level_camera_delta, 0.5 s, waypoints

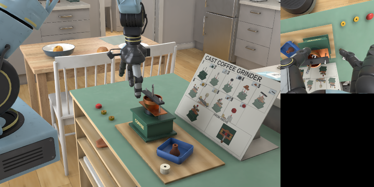R -23 476 1187, 2 100 0, -23 0 97, 91, tips 0 -64 176, 30 125 157, 0 50 178, -30 121 160. Camera 1445, 0 39 92, 100 0 0

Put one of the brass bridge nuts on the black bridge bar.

R474525516500509501463t500517500i500500500m500478500r500504497
